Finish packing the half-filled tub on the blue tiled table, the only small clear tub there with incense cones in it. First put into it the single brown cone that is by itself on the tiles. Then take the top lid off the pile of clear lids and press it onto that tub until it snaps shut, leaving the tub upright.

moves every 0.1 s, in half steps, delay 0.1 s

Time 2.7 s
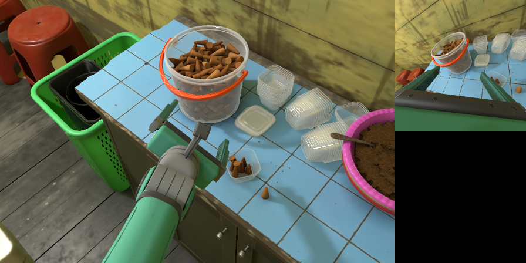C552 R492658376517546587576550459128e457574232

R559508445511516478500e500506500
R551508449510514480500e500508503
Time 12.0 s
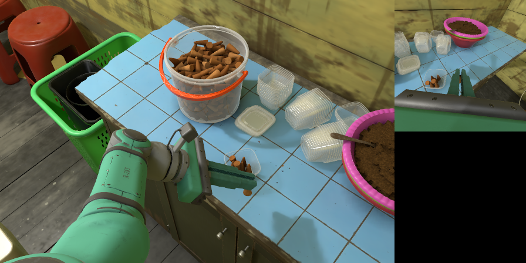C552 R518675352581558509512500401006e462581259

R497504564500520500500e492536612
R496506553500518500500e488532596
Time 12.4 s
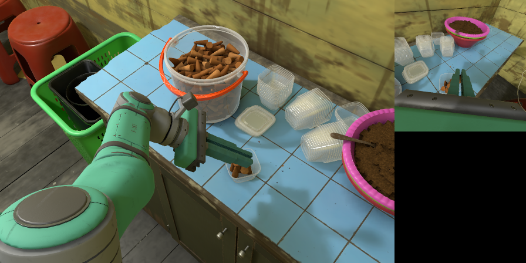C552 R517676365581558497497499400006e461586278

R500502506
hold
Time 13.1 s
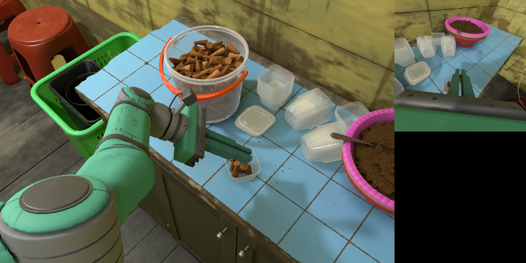C552 R517677367582558496496500400006e461588282

R500542497
R500542497
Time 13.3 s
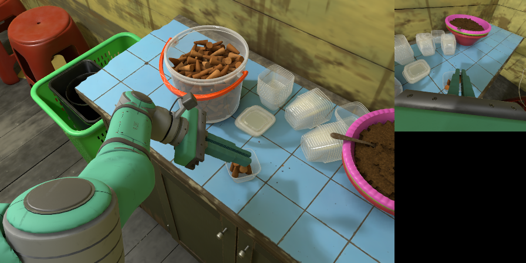C552 R517681367582558496496500400006e460590283

R500534497
R500526497
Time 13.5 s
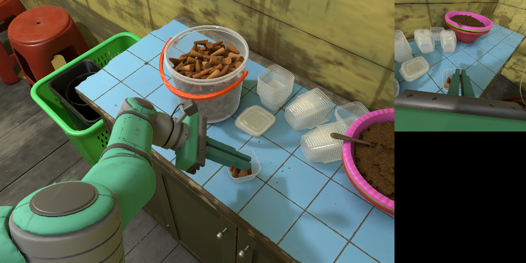C552 R517685368582558496496500400006e460593284

R501518496
hold
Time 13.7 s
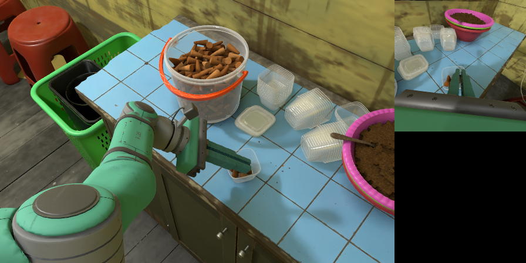C552 R517687367582557496496500400006e459595284

hold
R498502499
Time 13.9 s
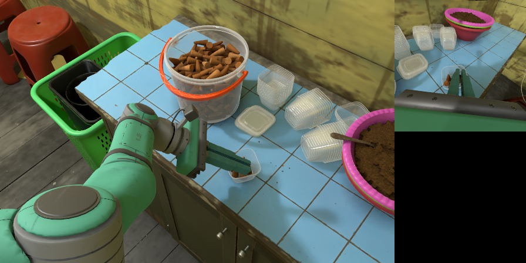C552 R517688367582557496496500400006e459596285

hold
hold
hold
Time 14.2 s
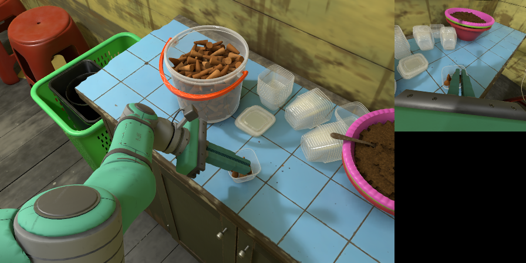C552 R517688368582557496496500400006e459596285

R500500497500502500506
hold
R500500497500500500500
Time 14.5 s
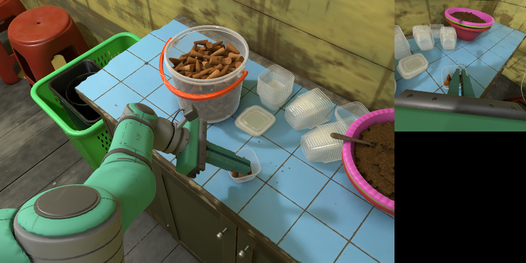C552 R517688367582557496495500400008e459596285

hold
R500494497
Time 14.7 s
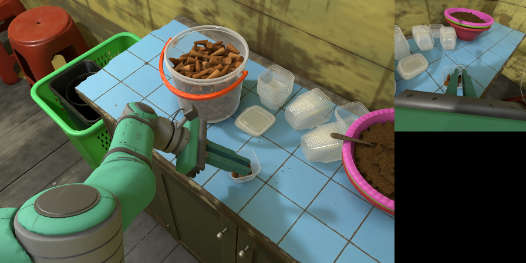C552 R517688367582558496495500400012e459596285

R500482497
R502470501500496500500e502480513
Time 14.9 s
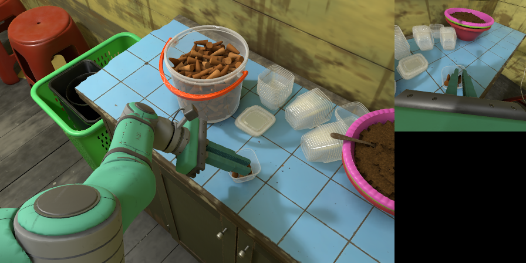C552 R517688367582557496495500400012e459596285

R502464510500490500500e503472508
R504470522501480498500e503476503
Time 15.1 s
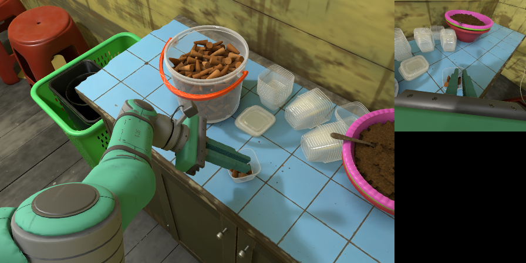C552 R517685368582557497496500400012e460593284

R503488532501470498500e503486497
R505500537501464498524e502492494
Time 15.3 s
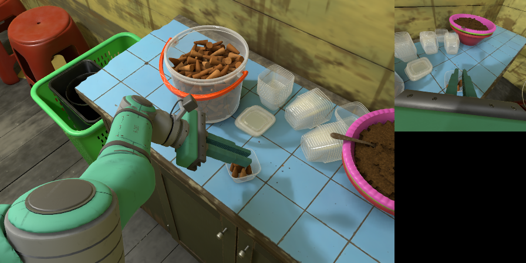C552 R517681370582557502503500400012e460590283

R504504541501462498500e501496493
R504504541501460498517e501496493
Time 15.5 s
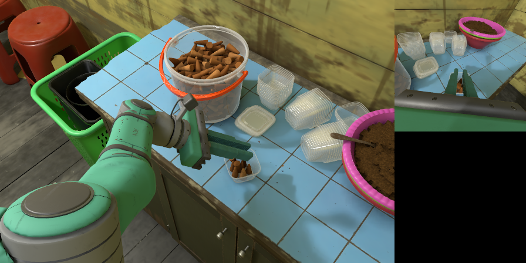C552 R518681374581557513516500401030e461588281

R501504541501460498500e501498496
R501504541503462497510e501500496
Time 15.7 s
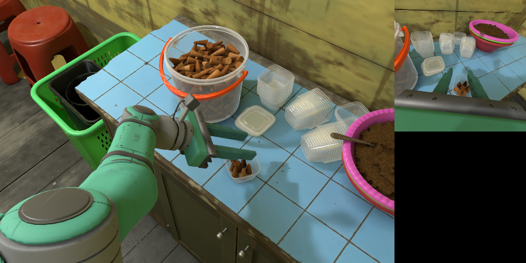C552 R518681379579556524530500405047e461587278

R503504540504462498500
R501506535503462500510
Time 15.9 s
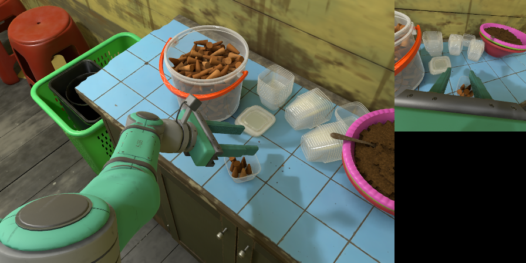C552 R518681384575555536543500410057e461587276

R499506534501460498500
R499506534501460498510
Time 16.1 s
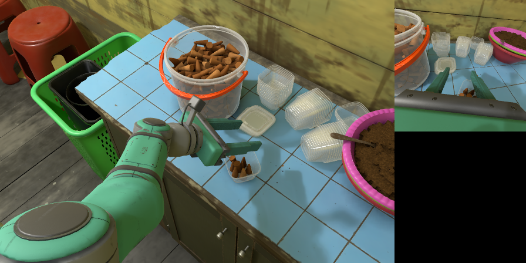C552 R519682388570555546555500416067e462586274

R499506528501462498500
R501508533501466498509
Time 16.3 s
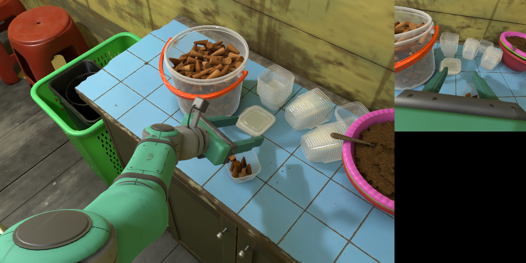C552 R519683392563554556566500425077e462587272

R505512539503476500500
R511516539502486501507
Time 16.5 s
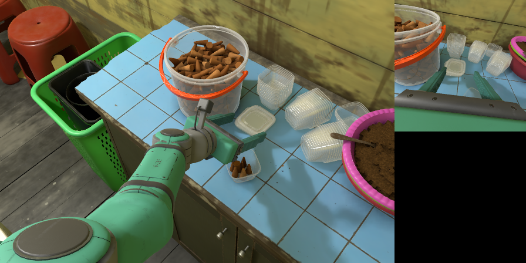C552 R519683396556554563575499434086e462588271

R515520529
R514516515
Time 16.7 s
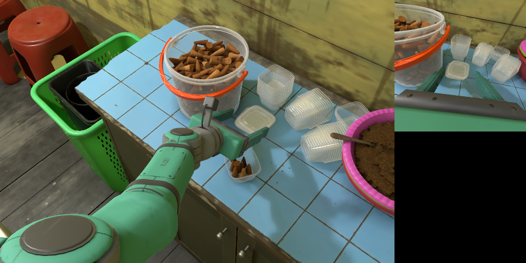C552 R520685400552553567579500439093e461591274

hold
R501502498
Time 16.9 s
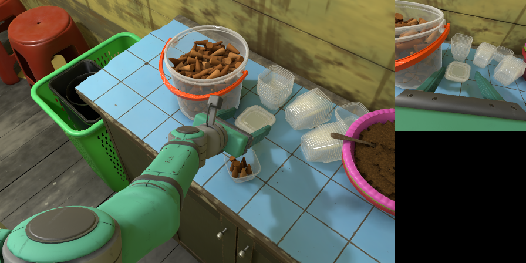C552 R522687403551554567579500439093e461592276

hold
hold
R505506504
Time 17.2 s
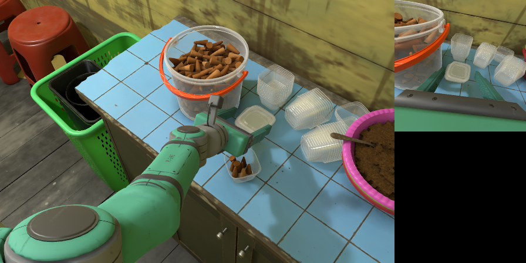C552 R522687403551554567579500439093e461593277

R511510512
R517512520
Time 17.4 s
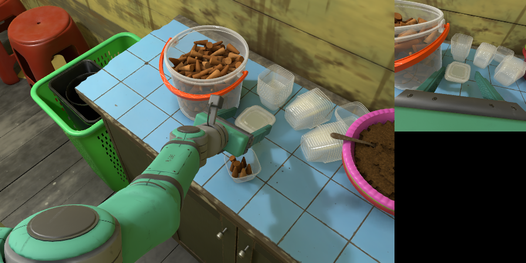C552 R522687403551554567579500439093e461593277

R519514524501500498497
R517514520
